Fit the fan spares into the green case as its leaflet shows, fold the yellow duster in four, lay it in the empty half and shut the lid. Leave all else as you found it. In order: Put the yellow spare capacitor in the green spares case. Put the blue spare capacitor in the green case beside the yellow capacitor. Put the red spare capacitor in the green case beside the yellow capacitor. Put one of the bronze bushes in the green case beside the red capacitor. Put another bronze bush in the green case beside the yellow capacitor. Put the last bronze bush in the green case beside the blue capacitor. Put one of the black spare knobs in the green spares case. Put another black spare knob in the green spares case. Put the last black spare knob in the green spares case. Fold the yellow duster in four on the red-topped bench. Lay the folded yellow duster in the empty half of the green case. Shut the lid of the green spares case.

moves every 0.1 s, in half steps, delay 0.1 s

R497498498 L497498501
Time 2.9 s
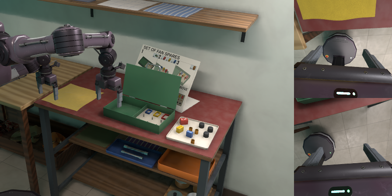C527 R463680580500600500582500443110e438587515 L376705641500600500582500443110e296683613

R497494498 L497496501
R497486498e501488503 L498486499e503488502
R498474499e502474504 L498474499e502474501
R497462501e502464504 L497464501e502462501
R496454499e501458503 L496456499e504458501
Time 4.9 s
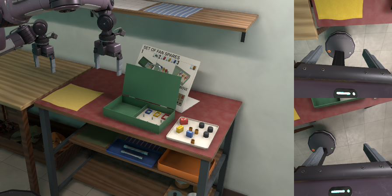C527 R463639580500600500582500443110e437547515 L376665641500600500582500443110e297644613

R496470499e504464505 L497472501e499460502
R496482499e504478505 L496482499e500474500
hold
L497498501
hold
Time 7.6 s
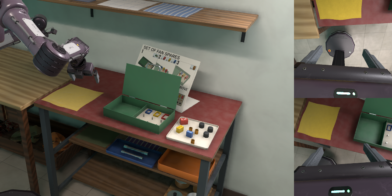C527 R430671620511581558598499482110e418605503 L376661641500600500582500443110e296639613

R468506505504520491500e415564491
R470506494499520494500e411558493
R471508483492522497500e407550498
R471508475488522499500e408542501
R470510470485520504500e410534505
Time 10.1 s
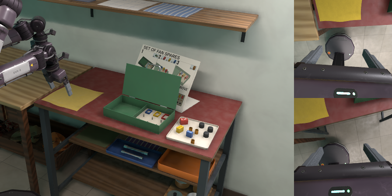C527 R405678602516596524582501443110e360625506 L376665641505600506582499442110e288640616

L477554506522502478500
L463556511520500477500
L440550517511496483500
L419540523502490494500
L410534526496486499500
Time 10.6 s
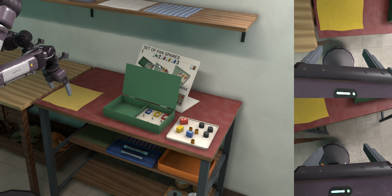C527 R405678602516596524582501443110e360625506 L365679645522595522582494443110e262637625

L407532527493484500500
L409530528493484500500
L406530528492484502500
L406528526496486502500
L403528522502490501500
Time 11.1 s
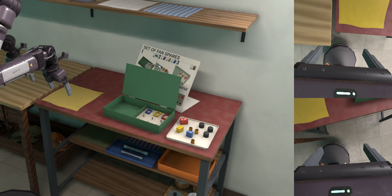C527 R404678602516596524582501443110e360625506 L340688653518597518590491456110e247631603

L403524519508494503500e432454479
L400522512511496502500e418442503
L400520512511496502500e416432513
L401522511512496503500e425428512
L407520510513496502500e437430508
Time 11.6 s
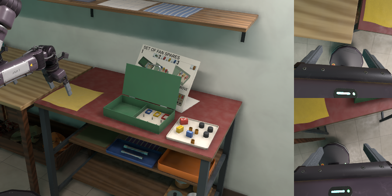C527 R404678602516596524582500443110e360625506 L313694657516595526592495461110e227615601

L415518508511498502500e449438504
L433514506509498501500
L454510503506498502500
L478504500
L494500501
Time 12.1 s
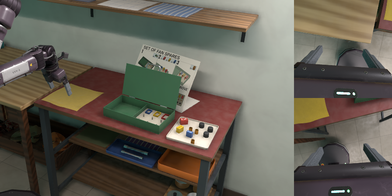C527 R404678602516596524582500443110e360625506 L295698659514593533593499462110e219603601

hold
hold
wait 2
L502498497
hold
hold
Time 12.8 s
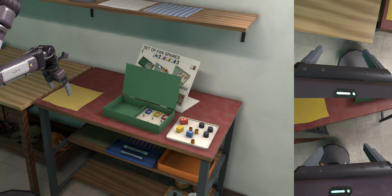C527 R404678602516596524582500443110e360625506 L295698659514593533593500462110e219604601

hold
B501498500
B504492501
B507483501
L505498496 B511474502
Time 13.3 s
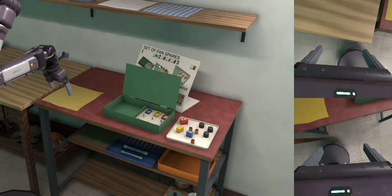C527 R407677602517596524583500443110e363625505 L297699658514593533593499462110e222604600

B515466503
B519459503
B521453504
B523448504
B525443505
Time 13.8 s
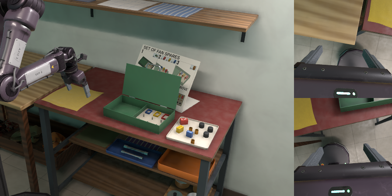C527 R432678598516596525583500444110e389625501 L322698653514593534593499464110e247603594

B527440505
B528438505
B528438505
B527439505
B526441504
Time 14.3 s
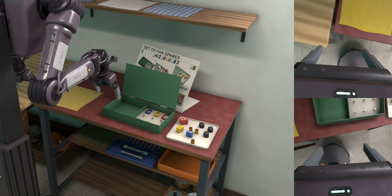C527 R469678594515596525584501446110e427625496 L357698646513593534594500465110e283603586

B525444504
B523448504
B521454504
B518460503
B515468503
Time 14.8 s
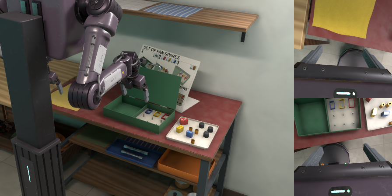C527 R498678591515596525585501447110e458625492 L386698641512593534594500467110e312603580

B511476502
R493498500 B507484501
hold
hold
hold
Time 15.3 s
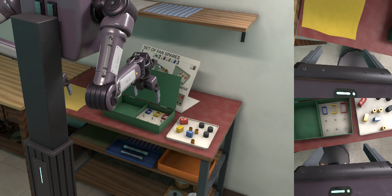C527 R506678590515596525585501448110e466625491 L393698640512593534594500467110e320603579

hold
hold
hold
hold
hold
